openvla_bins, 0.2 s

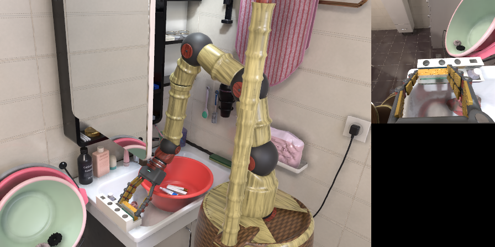R -209 319 1274, -53 83 -17, -71 -33 62, 80. Camera 971, 6 -91 -40

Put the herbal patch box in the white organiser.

128 131 130 128 128 128 143
